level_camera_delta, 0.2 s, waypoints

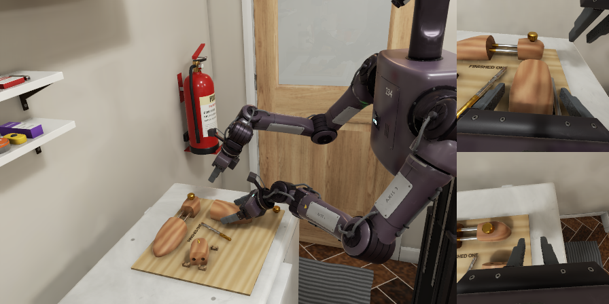R -94 651 1215, -50 85 19, 35 0 94, 29. L -36 718 1089, -79 50 35, 40 0 92, 105. Base. Camera 752, -3 42 91, 100 7 0

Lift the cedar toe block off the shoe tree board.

L500499499 B500500500
